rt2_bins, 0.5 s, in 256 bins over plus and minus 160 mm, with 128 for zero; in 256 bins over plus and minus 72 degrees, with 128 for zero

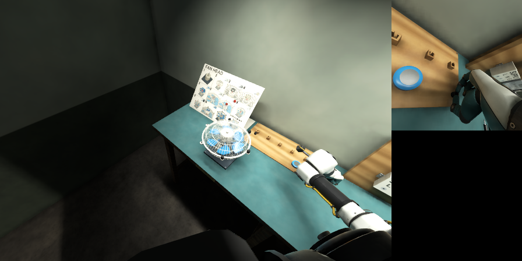R 254 -668 5, -21 -2 -98, 8 -100 0, 1, tips 18 34 106, 19 57 108, 7 44 67, -9 40 59, -21 40 53. Base. Head -15 46. Camera 78 -27 709, 67 -18 -73, -26 -97 0

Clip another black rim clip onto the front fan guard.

0 168 158 173 127 138 138 255 128 128 128 128 128 127 128 128 126 128 129 127 128 129 126 128 128 128 128 128
